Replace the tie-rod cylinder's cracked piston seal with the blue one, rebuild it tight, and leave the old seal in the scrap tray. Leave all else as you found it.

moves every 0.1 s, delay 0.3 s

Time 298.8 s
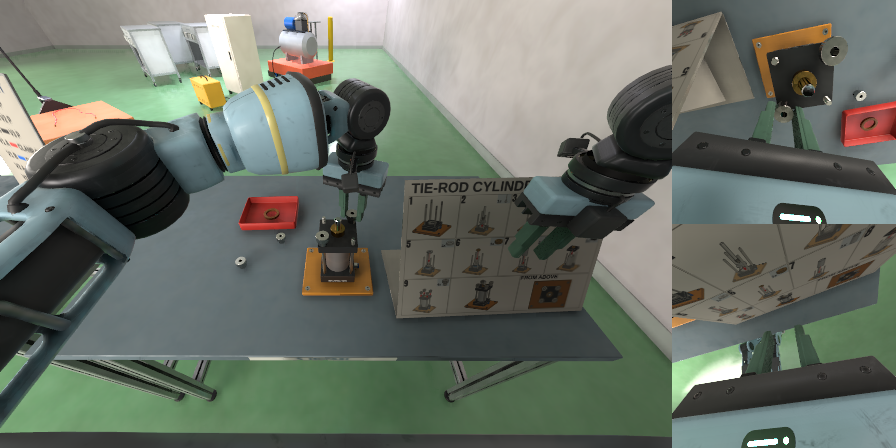C545 R577574301500600500599500490030e633537252 L508583334500600500413500550025e440535297 E500545

L501500501500558500500e501501500
L501500500500558500500
L502500500500557500500e499500499
L502500500500557500500
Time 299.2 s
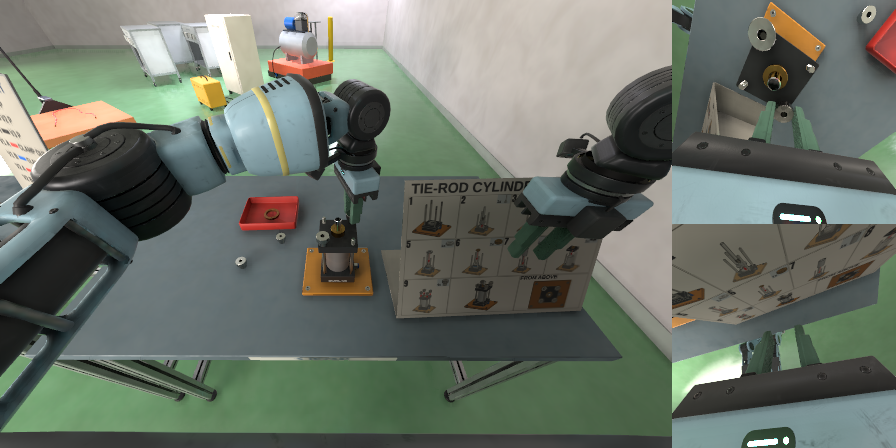C545 R577574301500600500599500490030e633537252 L508584335500600500481500598025e441536297 E500545

L501500500500558500500
L501500500500558500500e500500500
L501500499500557500500
L501500499500557500500
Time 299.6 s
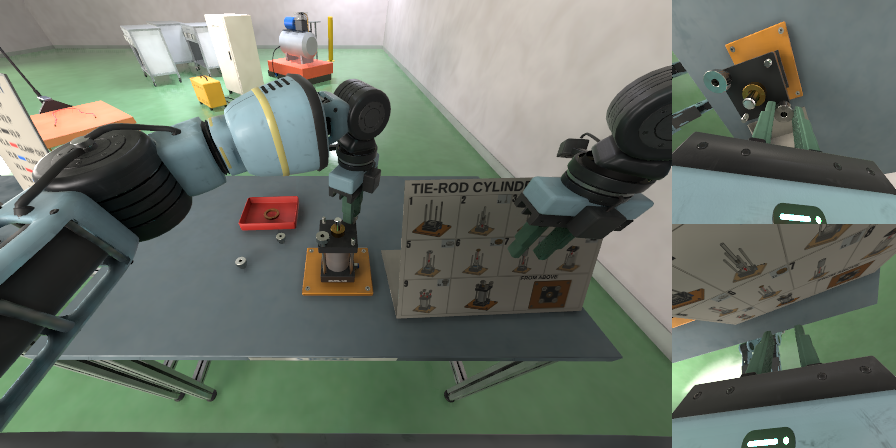C545 R577574301500600500599500490030e633537252 L508584335500600500562500579025e441537297 E500545

L501500499499557500500e502501500
L501500499500555500500
L500500499500536500500
L500500499500514500500
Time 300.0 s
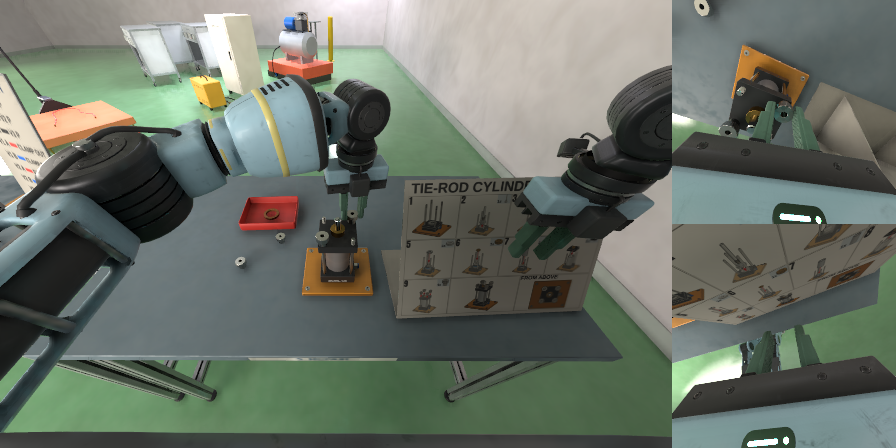C545 R577574300500600500599500490030e633537252 L508584335500600500600500505025e440537297 E500545

hold
hold
L500500499499500500510
hold
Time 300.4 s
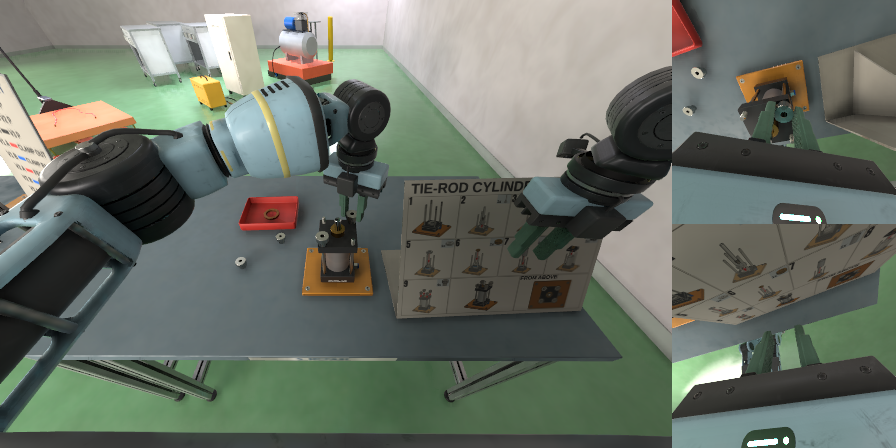C545 R577574301500600500599500490030e633537252 L508584335500600501588500453025e440538297 E500545

L500500499500499500500
hold
L500501501500497500500
L500501501500479500500
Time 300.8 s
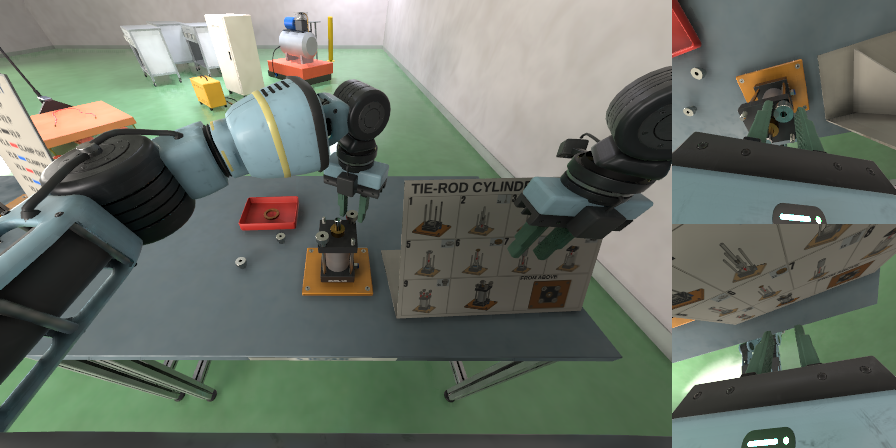C545 R577574301500600500599500490030e633537252 L508584335500600500588500452035e441538297 E500545

L500500500500457500500e500497500
L500499500500445500500
L500499500500443500500
L500500500500443500500e501496500
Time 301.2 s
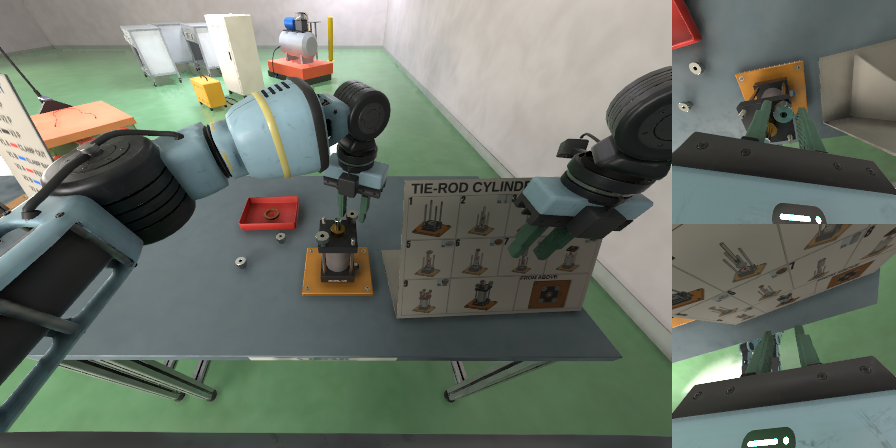C545 R577574301500600500599500490030e633537252 L508584335500600500594500465035e441538297 E500545

L500500500500443500500
L500500500500442500500
L500501500500443500500
L500500500500443500500e501496500
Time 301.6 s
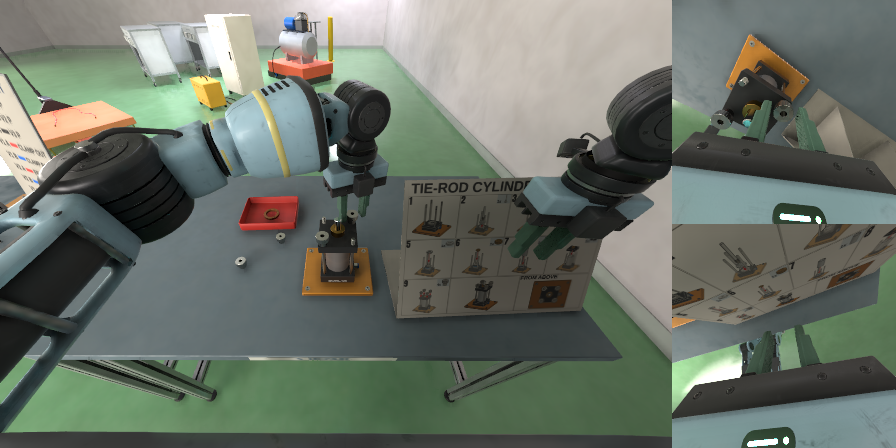C545 R577574301500600500599500490030e633537252 L508584335500600500589500545035e441537297 E500545

L500500500500443500500
L499500500500443500500
L500500500499443500500
L500500500500443500500e501498500
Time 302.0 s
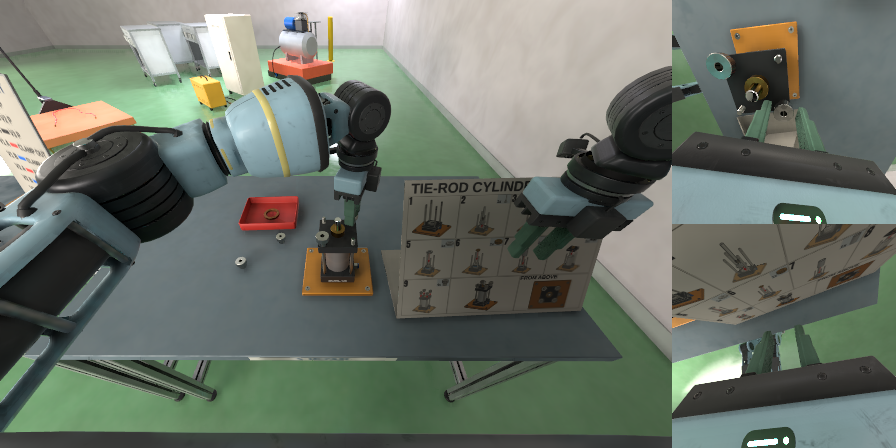C545 R577574301500600500599500490030e633537252 L508584335500600500524500597035e441536297 E500545

L500500500500443500500
L500500500500443500500e499495499
L500500500500442500500
L500499500500443500500
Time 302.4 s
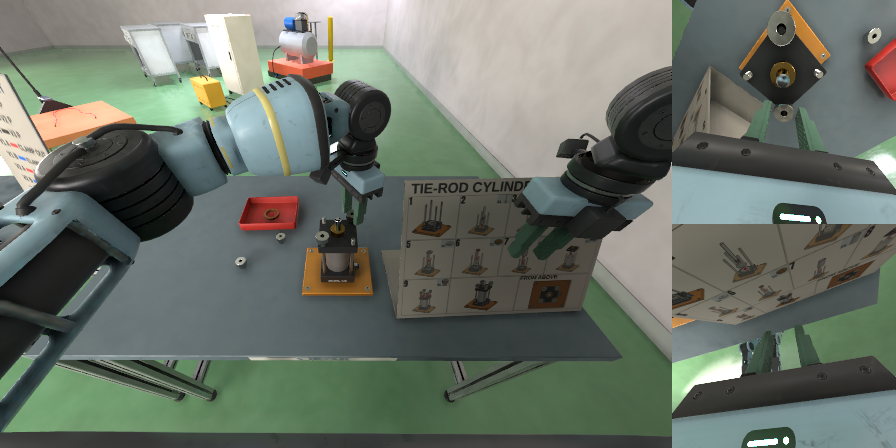C545 R577574301500600500599500490030e633537252 L508584335500600500443500582035e441536297 E500545

L500500500500443499500
L500500500500443500500e498496499
L500500500500443500500
L500499500500443500500
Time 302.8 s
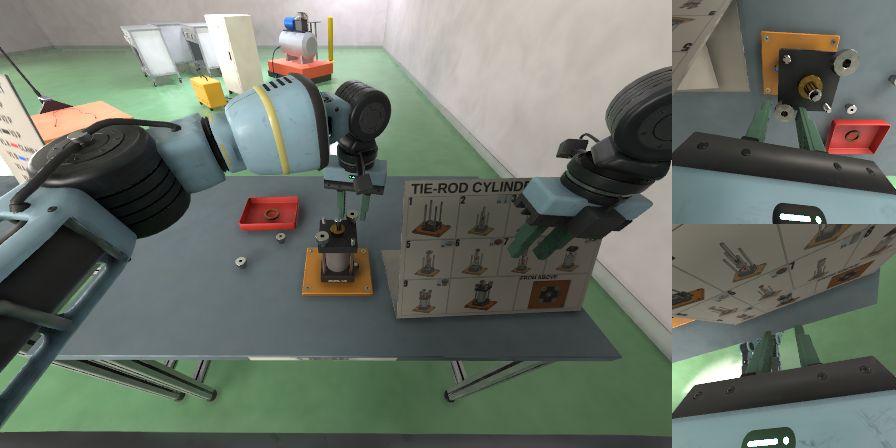C545 R577574301500600500599500490030e633537252 L508584335500600500401500510035e441535297 E500545

L500500500500443500500e501497500
L500501500500444500483
L500500500500462500500
L500500500500485500500
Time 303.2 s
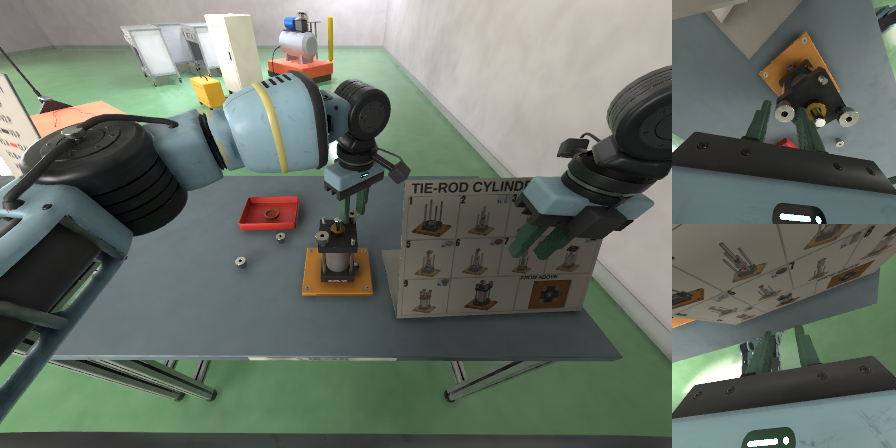C545 R577574301500600500599500490030e633537252 L508584335500600500427500432035e440534297 E500545

hold
L500500501500501500500
L500500501500519500493
L500500501500542500500e501499500
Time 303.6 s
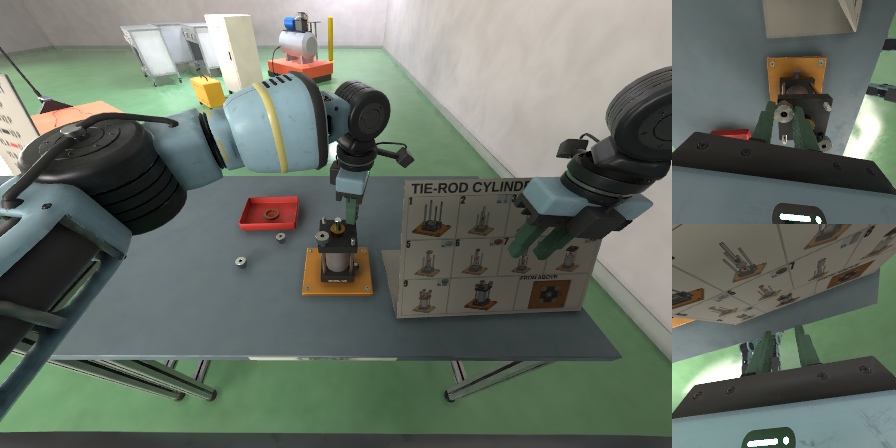C545 R577574301500600500599500490030e633537252 L508584335500600500474500403025e440533297 E500545

L500500501500555500500
L500500501500557500500
L500500501500557500500
L500500501500558500500e500502500
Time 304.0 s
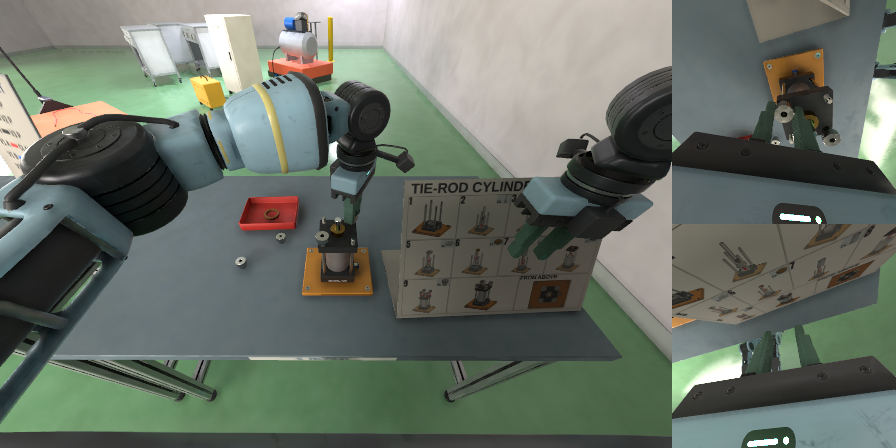C545 R577574301500600500599500490030e633537252 L508584335500600500447500415024e441534297 E500545

L500500501500558500500
L500500501500558500500
L500500501500558500500e500500500
L500500501500558500500
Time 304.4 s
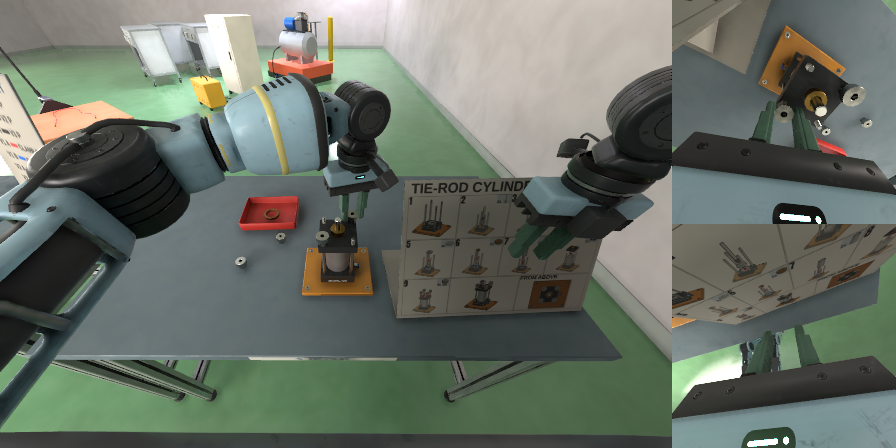C545 R577574301500600500599500490030e633537252 L508584335500600500401500484024e441535297 E500545

L501500501500558500500
L501500501500558500500e501502500
L501500501500557500500
L501500501500557500500e501500500
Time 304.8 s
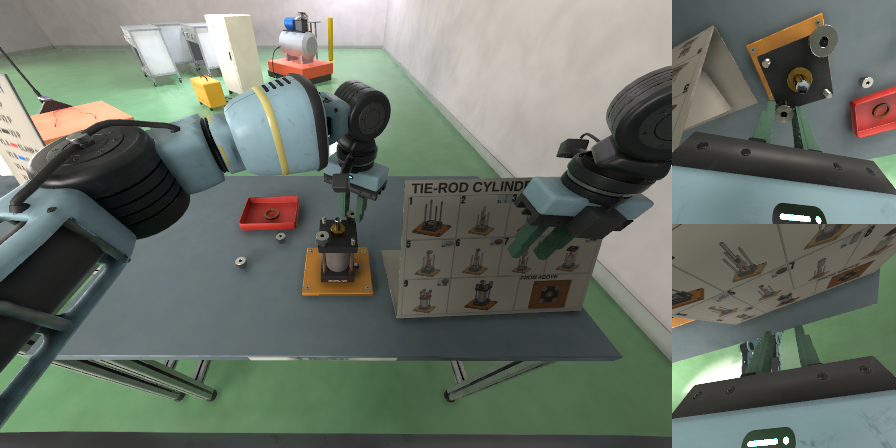C545 R577574301500600500599500490030e633537252 L508584335500600500423500564024e440536297 E500545

L501500500500558500500
L501500500500558500500
L501500500500558500500e500500500
L501500500500558500500
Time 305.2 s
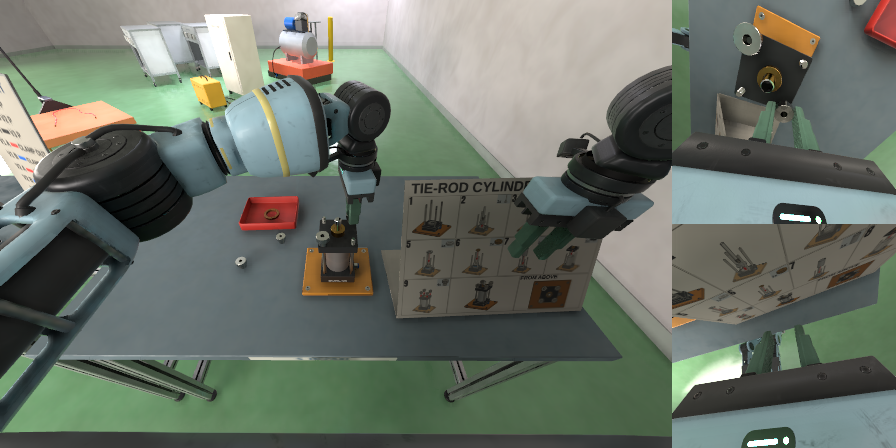C545 R577574301500600500599500490030e633537252 L508584335500600500498500600024e441536297 E500545

L501500500500557500500
L501500500500557500500e501500500
L501500500500557500500
L500500500500557500500
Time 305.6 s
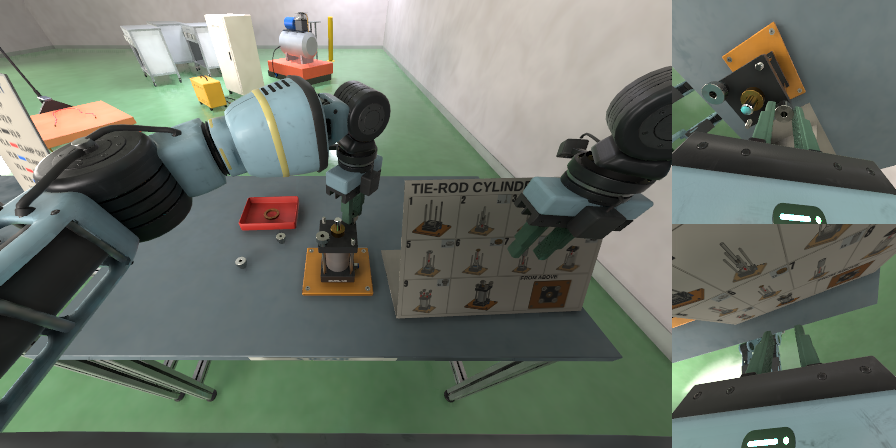C545 R577574301500600500599500490030e633537252 L508584335500600500575500567024e440537297 E500545

L500500500500557500500
L500500500500541500500e502499501
L500500500500517500500
hold
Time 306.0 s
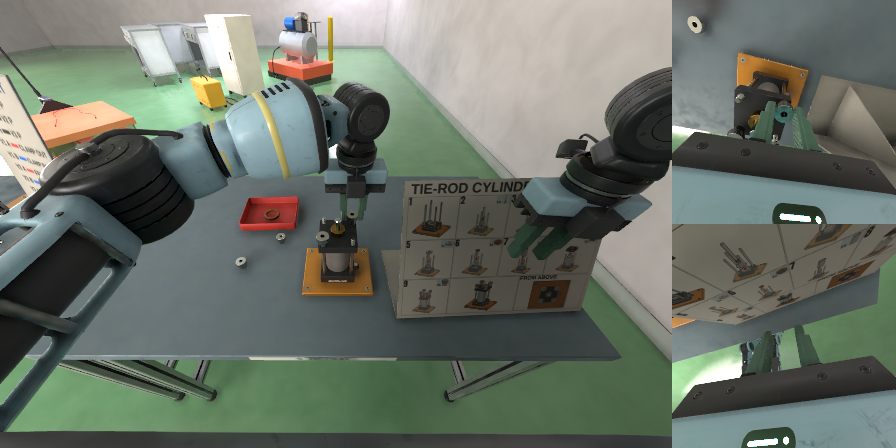C545 R577574301500600500599500490030e633537252 L508584335500600500599500488024e440538298 E500545

hold
L500500500500500500510
hold
hold
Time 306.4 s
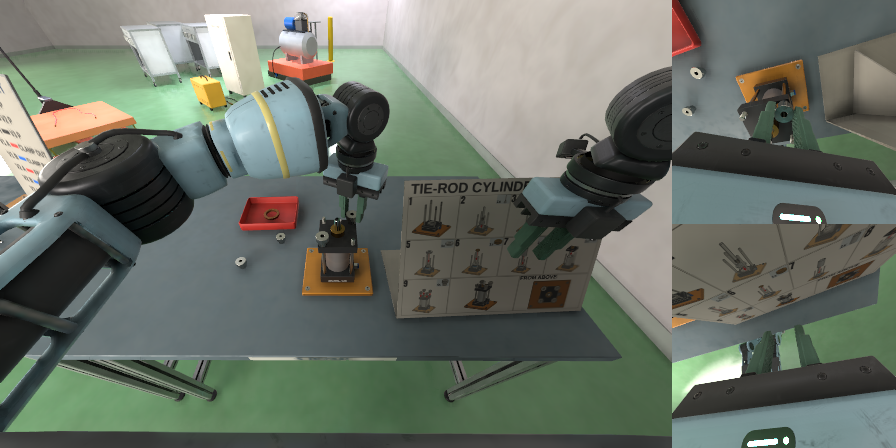C545 R577574301500600500599500490030e633537252 L508584335500600500588500453024e440538297 E500545

hold
L500500500500493500500
L500500500500472500500
L500500500500452500500
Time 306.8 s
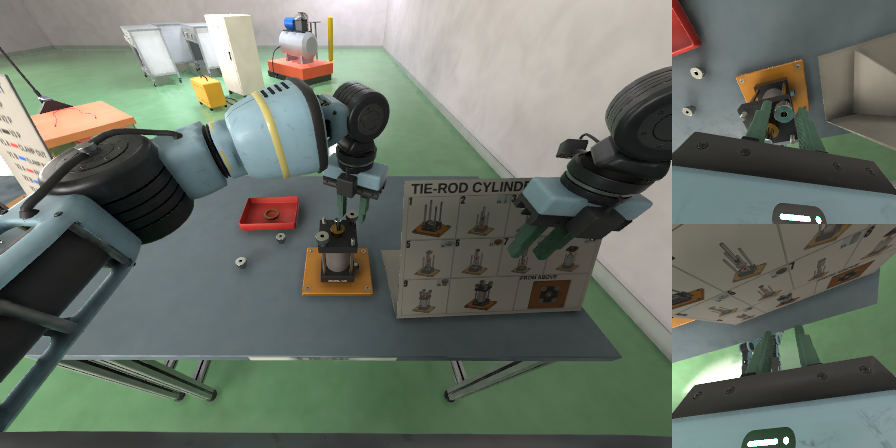C545 R577574301500600500599500490030e633537252 L508584335500600500588500453034e440538297 E500545

L500500500500444500500e500498500
L500500500500443500500
L500500500500443500500e501497500
L500500500499443500500
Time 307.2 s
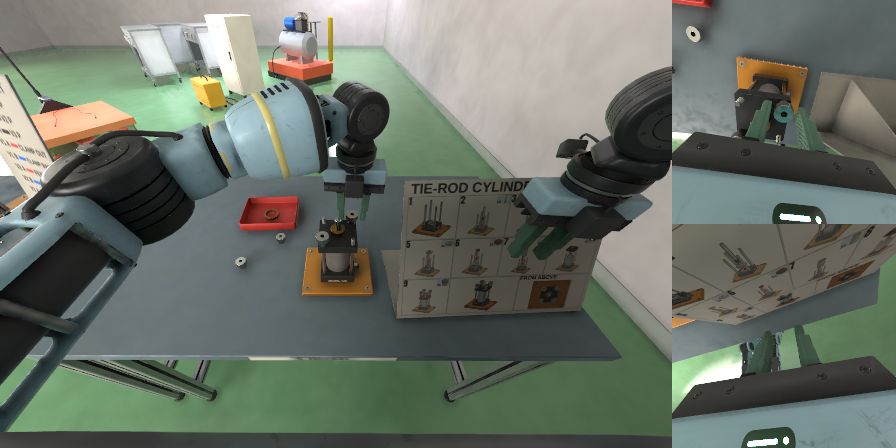C545 R577574301500600500599500490030e633537252 L508584335500600500600500501034e440538297 E500545

L500499500500443500500
L500500500500443500500e500497500
L500500500500443500500
L500500500500443500500
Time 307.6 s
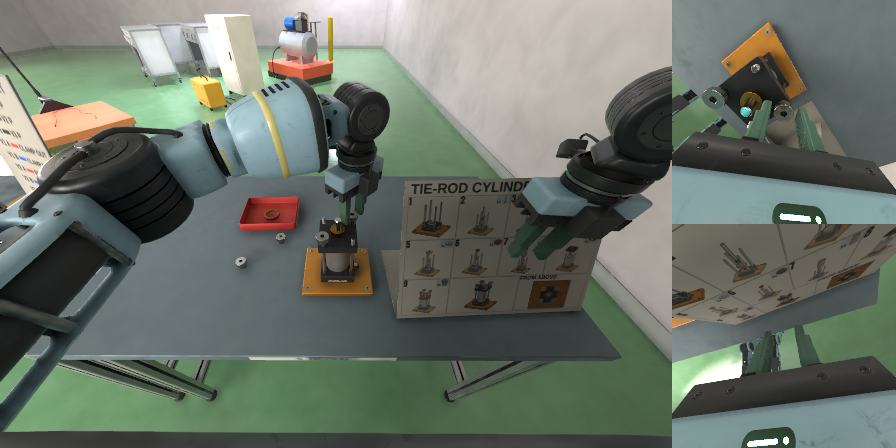C545 R577574301500600500599500490030e633537252 L508584335500600500565500576034e440537297 E500545

L500500500500443500500e501497500
L500500500500443500500
L500500500500443500500
L500501500499443500500e499499499
